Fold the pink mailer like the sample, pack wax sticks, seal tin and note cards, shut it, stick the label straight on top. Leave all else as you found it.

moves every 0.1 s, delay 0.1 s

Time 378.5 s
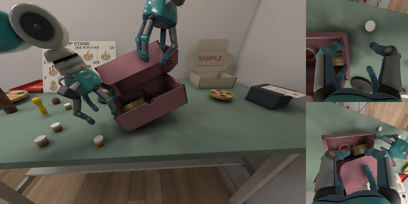C529 R500511330481598494413486548047t500469623i531500623m500530623r469500623e575468304 L460548322528596509455522414080t500547623i544500623m500453623r454500623e384504279 E497530

R513514508499504504500 L507511500i522500500
R515516508499503505500 L507510500
R516517508498503506500m500529502 L507510499
R516518508498504507500 L506509499i505500500
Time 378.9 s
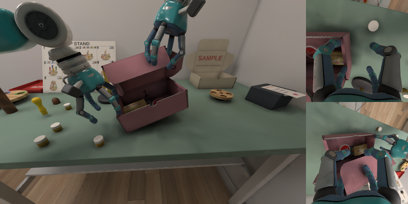C530 R505515332471595491415479549047t500469623i531500623m500530623r469500623e582473303 L462547322527596510455522413080t500547623i560500624m500454622r454500623e386504280 E497530

R515519508498504507500 L505508500i487500500m500502502
R514518508498504506500 L505508500i484500500
R513518507499504506500 L504508500i487500500
R511517507499504505500m500529501r523500493 L503509500i492500500m500504503
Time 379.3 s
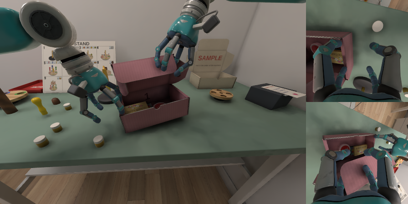C530 R512520333459590487419470550047t500469623i531500623m500530623r469500623e591480300 L465547322526596511455522413081t500547623i553500623m500452622r454500623e387504281 E497530

R509515506499504504500 L502509500i492500500
R506513506499504502500 L501509499i491500499
R503511505500504501500 L501509499i491500499m500505502
R501509505m500528502 Li490500499m500506502
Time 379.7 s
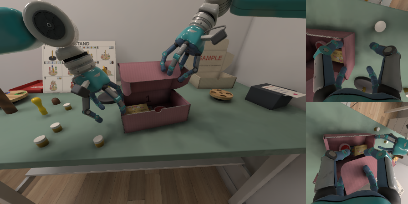C530 R515523334452586485421464550048t500469623i531500623m500531623r470500623e597485298 L466547323527596511455522413082t500547623i551500623m500451623r454500623e388504281 E497530

Rr520500494 Lm500508502
R500507504500504497500m500527502 Li491500500m500508501
Lm500509501
Rt500499500r519500495 Li491500500m500510501
R500506504t500491500i509500500m500536499r509500497
R501504504m500538498r507500498 Li491500499m500511500
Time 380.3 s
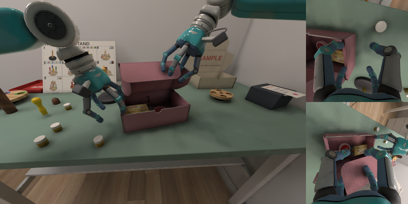C530 R516524334450585485422463550049t500469623i531500623m500532623r471500623e598486297 L466547323527596511455523413083t500547623i548500623m500451624r454500623e389504282 E497530

R502503503m500539498r506500498 Li490500499
R502503502m500538497r505500498 Lm500512500
R503503502m500535497r504500499 Li490500500
R506504503r504500499 Lm500512501
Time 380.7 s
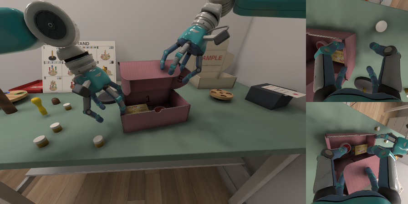C530 R517523334450586486422463551066t500461623i539500623m500541623r468500623e599485297 L466547323527596511455522413082t500547623i547500623m500451623r454500623e389504281 E497530

R506505502m500519497r503500499
Rm500502500r494500501 Lm500513500
Rm500490502r491500501
Rm500482504r492500501 Lm500513500
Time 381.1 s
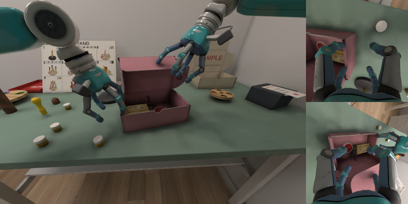C530 R519523335451586487423464552099t500461623i539500623m500573620r469500622e600485296 L466547323527596511455522413082t500547623i547500623m500452623r454500623e389504281 E497530

Rm500477504 Lm500514500
Rm500475502r497500500
R502502501m500476500 Lm500514500
R505501501m500480499
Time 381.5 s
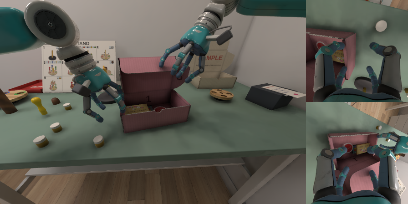C530 R519523335451586487423464553080t500461623i539500623m500554623r461500623e600485296 L466547323527596511455522413081t500547623i546500623m500452623r454500623e389504281 E497530

R508500501m500485499 Lm500515500
R510499501m500490499e506496498
R510498501
R510498501m500499500 Lm500515500
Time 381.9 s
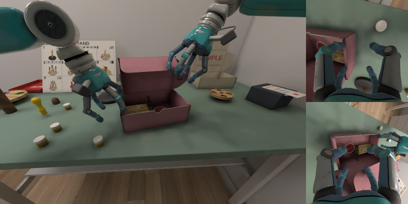C530 R521523335452587487423465553061t500461623i539500623m500535622r460500623e602484295 L466547323527596511455522413081t500547623i546500623m500452623r454500623e389504281 E497530

R510498501m500502501
R509496500m500504501
R507495499m500505501 Lm500516500
R506494498m500506501
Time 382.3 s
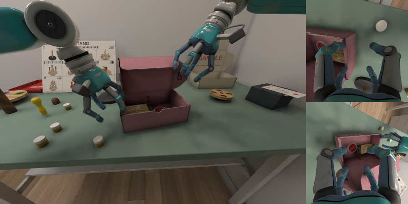C530 R526523335452587487423465553059t500460623i539500623m500533622r460500623e605484294 L466547323527596511455522413081t500547623i546500623m500453623r454500623e389504281 E497530

R505494498m500505500
Rm500505500 Li492500499
hold
Rm500503500 Lm500516500
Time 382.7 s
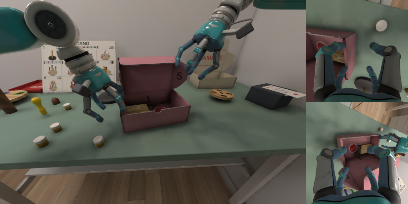C530 R528520334451586487423465553065t500460623i539500623m500539623r460500623e607483293 L466547323527596511455522413081t500547623i546500623m500453623r454500623e389504281 E497530

Li493500499
hold
hold
Lm500516499
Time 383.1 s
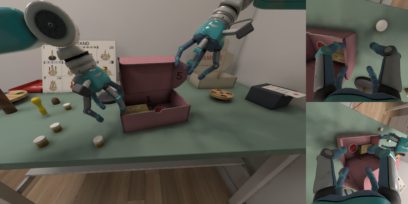C530 R528520334451586487423465553066t500460623i539500623m500540623r460500623e607483293 L466547323527596511455523413080t500547623i545500623m500453623r454500623e389504281 E497530

R499499499 Li494500500
Rm500501501
Lm500516499
hold
Rt500498500i502500500m500502500r498500500
R499500497501500499500t500490500i510500500m500512500r490500500 L498505496i495500500m500517499
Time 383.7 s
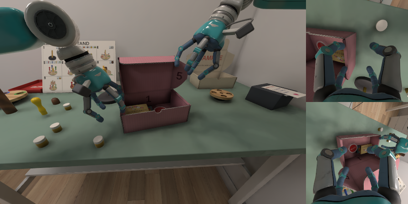C530 R528520334451586487423465553067t500460623i539500623m500541624r460500623e607483293 L466547323527596511455523413080t500547623i545500623m500453623r454500623e389504281 E497530

R498501492502501497500t500488500i512500500m500516499r488500500 L498500496
R497501488503501496500m500516499 L497498498
R496500487504501496500 L496499499
R498499490503501497500m500501500 L497503500i502500500m500508500
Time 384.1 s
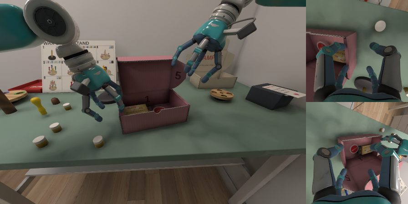C530 R527521332454588489422466553087t500451623i548500624m500552624r452500623e608482292 L466546322526596510455521413075t500547623i543500623m500459623r454500623e389503281 E497530

Rm500496500 L499505500i503500500m500500501
R500499499m500495500 L499506499i503500500m500495501
Rm500496500 L500505499i503500501m500492501
Lm500489501
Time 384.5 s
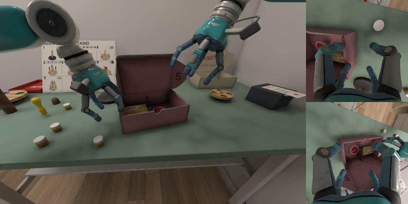C530 R527521329457590493422467552092t500448623i551500623m500554623r449500623e609481292 L465547323526596508455520413065t500547623i545500622m500469623r454500623e389503281 E497530

Lm500486501
Li502500502m500484501
Lm500483500
Lm500481500
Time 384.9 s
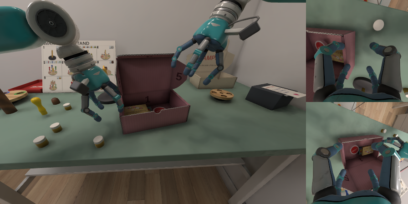C530 R527521329457590492422467552090t500448623i551500623m500552623r449500623e609481292 L465547323526596508455519413068t500547623i546500622m500466623r454500623e389503281 E497530

Lm500484499
Lm500486499
hold
Lm500495500
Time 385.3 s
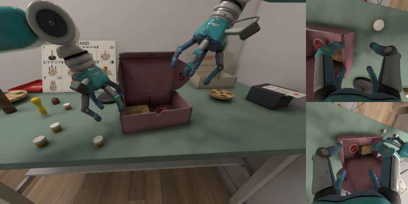C530 R527521329457590492422467552090t500448623i551500623m500552623r449500623e609481292 L465547323527596508455519413085t500547623i547500623m500449623r454500623e389503281 E497530

Lm500498500
Lm500500501
L501505498m500502500
L501507498m500504501
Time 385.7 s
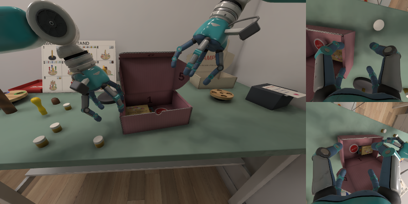C530 R527521329457590492422467552090t500448623i551500623m500552623r448500623e609481292 L465547323527596507455519413087t500547623i547500623m500446623r454500623e389503281 E497530

L500508498m500505500
R501499500 L500509498i500500502m500505500
Lm500507500
Lm500508500
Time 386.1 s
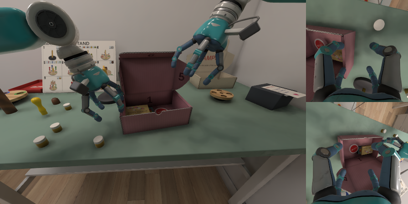C530 R527521329457590493422467552090t500448623i551500623m500552623r449500623e609481292 L465547323527596508455520413086t500547623i547500623m500448623r454500623e389504281 E497530

Lm500508500
L501509497
Lm500506501
hold
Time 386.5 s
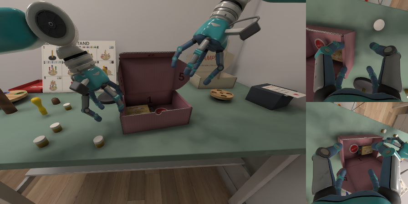C530 R527521329457590492422467552090t500448623i551500623m500552623r448500623e609481292 L465547323528596508455520413080t500547623i547500623m500453623r454500623e389504281 E497530

hold
R492505496 L501510498
R483513493
R475520490 Li499500502
R471522490
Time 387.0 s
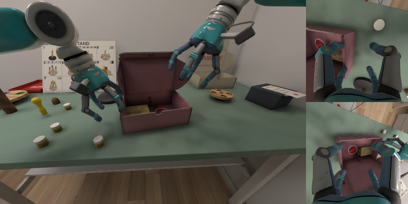C530 R523524328457590493422467552090t500448623i551500623m500552623r448500623e607483293 L465547323528596508455521413080t500547623i547500623m500454623r454500623e389504281 E497530

R468522492
R468519496e474509510
R470516500
R472513505
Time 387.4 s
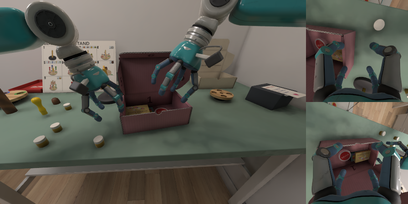C530 R511533324457590492422467552090t500448623i551500623m500552623r448500623e598488297 L465547323528596508455521413080t500547623i547500623m500454623r454500623e389504281 E497530

R476509511 Lm500504500
R480505516
R483507517
R485512516
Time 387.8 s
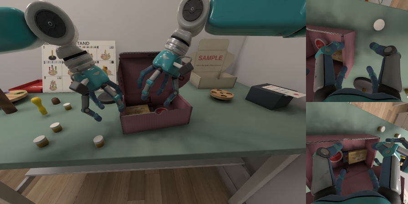C530 R499538329457590492422467552090t500448623i551500623m500552623r448500623e586491300 L465547323528596508455521413080t500547623i547500623m500454623r454500623e389504281 E497530

R488515515
R489516514 Li498500501
R492517512
R494517509
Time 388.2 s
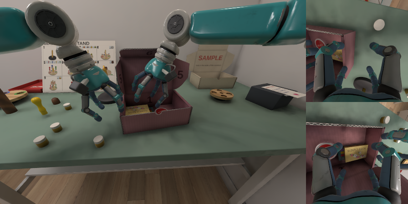C530 R494543335457590493422467552090t500448623i551500623m500552623r448500623e577494301 L465547323528596508455520413080t500547623i547500623m500454623r454500623e389504281 E497530

R496514507
R497510505
R499505503
hold
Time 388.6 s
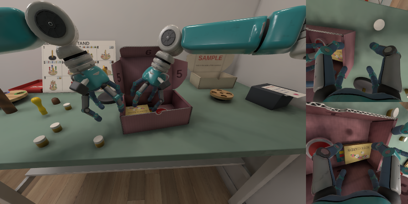C530 R491551339457590492422467552090t500448623i551500623m500552623r448500623e573497301 L465547323528596508455521413080t500547623i547500623m500454623r454500623e389504281 E497530

hold
hold
hold
R500499501
hold
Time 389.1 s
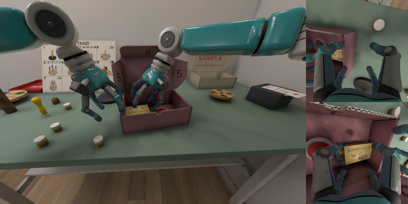C530 R491551339457590493422467552090t500448623i551500623m500552623r449500623e572497301 L465547323528596508455521413080t500547623i547500623m500454623r454500623e389504281 E497530

R500499501 Li497500502
hold
R500499501500499500500
hold
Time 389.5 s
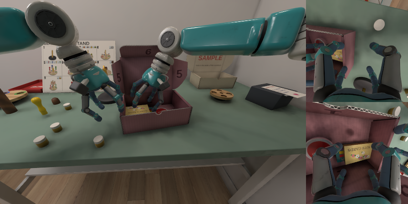C530 R491551339457590493422467552090t500448623i551500623m500552623r449500623e572497301 L465547323528596508455520413080t500547623i547500623m500454623r454500623e389504281 E497530

R501500500500500500500r498500500
R502501499499502500500
R503503498499503500500
R503506498499502500500
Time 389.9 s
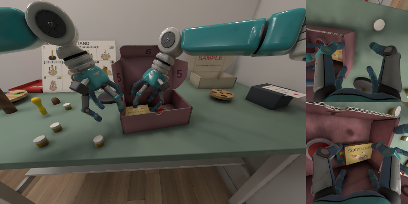C530 R491552339457590493422467553090t500448623i551500623m500552623r448500623e573497300 L465547323528596508455520413080t500547623i547500623m500454623r454500623e389504281 E497530

R502508499499501500500r501500500
R501508499
R501506500
hold
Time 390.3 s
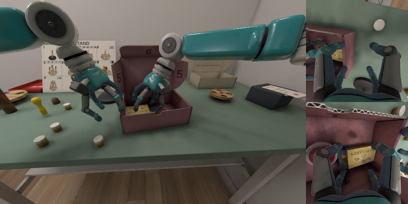C530 R492555338457590493423468555090t500448623i551500623m500552623r448500623e573499300 L465547323528596508455520413080t500547623i547500623m500454623r454500623e389504281 E497530

R500500500
hold
hold
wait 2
R500501500
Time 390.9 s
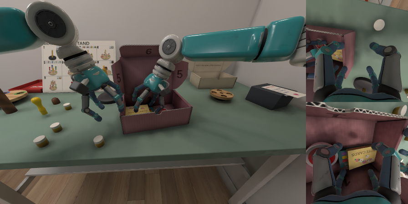C530 R492556338457590493423468555090t500448623i551500623m500552623r449500623e573500300 L465547323528596508455520413080t500547623i547500623m500454623r454500623e389504281 E497530

R500503501 Li496500502
R500504501
R501504500
R501504500
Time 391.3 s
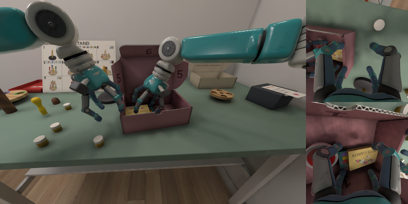C530 R492557338457590493423468555090t500448623i551500623m500552623r449500623e573500299 L465547323528596508455520413080t500547623i547500623m500454623r454500623e389504281 E497530

R500503500
Lm500503501
R500499500
hold
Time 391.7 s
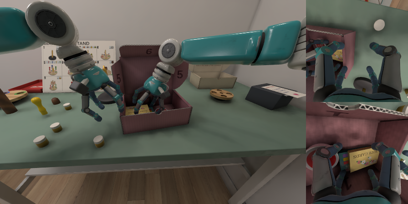C530 R492558338457590493423468555090t500448623i551500623m500552623r449500623e573501299 L465547323528596508455520413079t500547623i546500623m500454623r454500623e389504281 E497530

hold
Li496500501
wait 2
Rt500505500i495500500m500495500r505500500
Rt500512500i488500500m500488500r512500500 Lm500502500
Rm500488500r512500500
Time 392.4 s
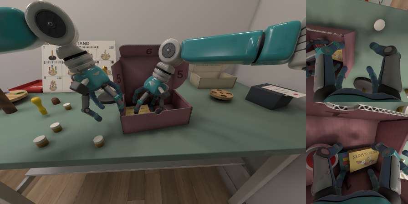C530 R492558338457590493423468555085t500451623i549500623m500550623r451500623e573501299 L465547323528596508455521413079t500547623i547500623m500454623r454500623e389504281 E497530

Rt500508500i495500500m500495500r505500500
Rt500499500i496500500m500495500r499500500 Li496500501
Rt500505499i493500499m500493499r508500499
Rt500510498i485500497m500485497r517500497
Rt500515497i480500495m500481495r523500495
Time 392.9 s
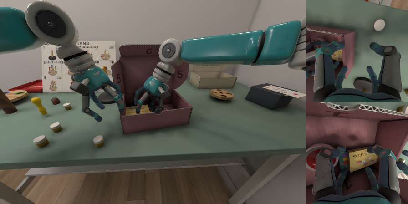C530 R492558338457590493423468555068t500458623i539500623m500539623r456500623e573501299 L465547323528596508455521413079t500547623i547500623m500454623r454500623e389504281 E497530

Ri485500496m500486496
Rt500514497m500492498
Rt500511498i502500501m500502501r516500497
Rt500508499i507500503m500507503r512500499 Lm500501500
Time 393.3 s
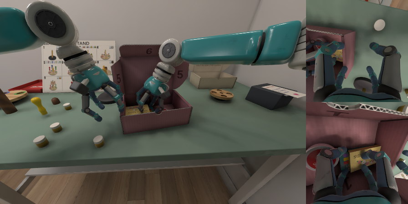C530 R492558338457590493423468555048t500460623i521500619m500522619r459500623e573501299 L465547323528596508455521413079t500547623i547500623m500454623r454500623e389504281 E497530

Rt500506499i509500503m500509503r510500499
R499500500t500505499i509500502m500508502r508500499
R499501500i507500501m500507501r507500499 Lm500501501
Rt500504500i505500501m500505501r506500499
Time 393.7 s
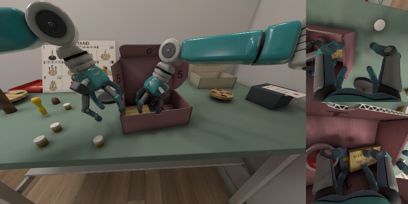C530 R492558338457590493423468555057t500459623i529500622m500530622r458500623e573501299 L465547323528596508455520413080t500547623i547500623m500454623r454500623e389504281 E497530

Ri504500501m500504501
Ri501500500m500501500r508500499
R500500500t500507499i497500499m500497499r511500499
Rt500509499i495500499m500495499r512500499
Ri495500499m500495499r513500498
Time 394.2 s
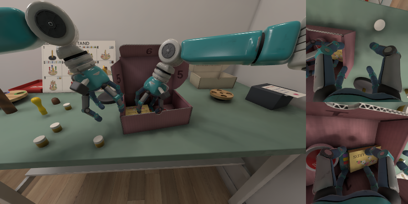C530 R492558338457590493423468555060t500459623i532500622m500533622r458500623e573501299 L465547323528596508455521413079t500547623i547500623m500454623r454500623e389504281 E497530

Rt500507499i498500500m500498500r511500499
R501500499t500506499i502500500m500502500r509500499
R503500499500501501500t500505499i504500501m500504501r508500499
R504501500t500504499i504500501m500504501r507500499
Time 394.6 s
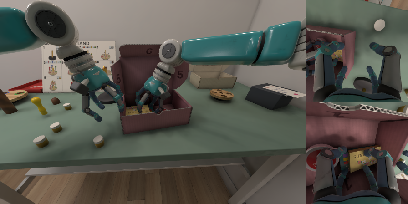C530 R493558338457590493423468555058t500460623i530500622m500531622r458500623e573501299 L465547323528596508455521413079t500547623i547500623m500454623r454500623e389504281 E497530

R505501500t500503500i504500501m500504501r506500500 Lm500500501
R506500500 Li495500502
R507500501
R507501501t500505500i499500500m500499500r508500499
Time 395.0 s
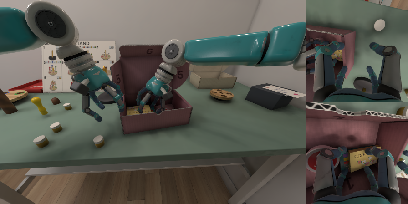C530 R494558338456590493424467556062t500459623i534500623m500535623r458500624e575501299 L465547323528596508455521413080t500547623i547500623m500454623r454500623e389504281 E497530

R506501501t500505499i498500499m500498499r509500498
R506501501t500505499
R505501501i499500500m500499500r508500499
Rt500504499i501500500m500501500r507500499
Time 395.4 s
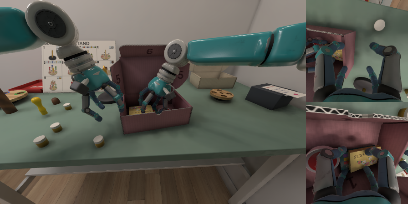C530 R496558338456590493424467556060t500460623i533500622m500534622r458500623e577502299 L465547323528596508455521413079t500547623i546500623m500454623r454500623e389504281 E497530

Rm500501501 Li495500501
hold
R502500501i499500500r508500499
Rm500499500r506500500
Rt500501500i499500500r502500500
Rt500499500i502500500m500501500r499500500 Lm500499500
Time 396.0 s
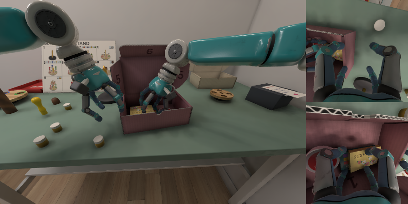C530 R497558338456590493424467556062t500459623i533500622m500534623r457500623e577501299 L465547323528596508455521413079t500547623i546500623m500454623r454500623e389504281 E497530

Rt500498500i503500500m500503500r498500500
Rt500497500i505500500m500505500r496500500
Rt500496500i506500500m500506500r496500500
Rt500494500i510500501m500509500r494500500
R500499500m500508500r497500500
Rt500495500r501500500
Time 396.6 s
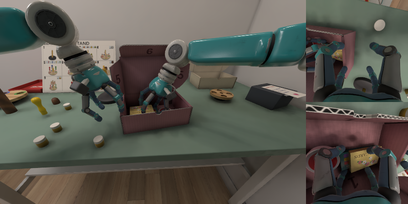C530 R497559338456590493424467556072t500455623i540500623m500540623r453500623e577502299 L465547323528596508455520413080t500547623i546500623m500454623r454500623e389504281 E497530

Ri503500500
Rt500496500
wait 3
R500502500
R500503500
hold
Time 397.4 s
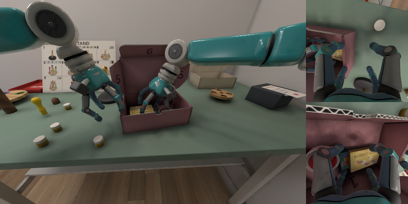C530 R497559338456590493424467556080t500452623i546500623m500546623r453500623e577501299 L465547323528596508455520413080t500547623i546500623m500454623r454500623e389504281 E497530

R500503500
Rt500497501 Lm500499501
R500504500
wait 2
L499501498
L499494498
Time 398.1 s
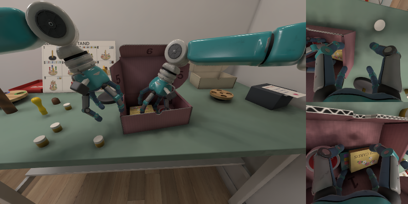C530 R497559338457590493424468556079t500453623i546500623m500546623r453500623e577501299 L465547323528596508455521413080t500547623i546500623m500454623r454500623e389504281 E497530

L500493499i496500500m500499500
R500503500 Li500500499m500501499
Li503500499
Rt500496500
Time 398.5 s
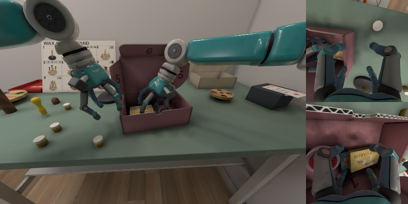C530 R497559338457590492424468556080t500452623i546500623m500546623r453500623e577501299 L465545322525596508454519413080t500547623i543500623m500453623r454500623e389502282 E497530

L499499500i503500500
L493498500501503497500
L486496500502505494500
L483496504502505493500
L485497510501504495500
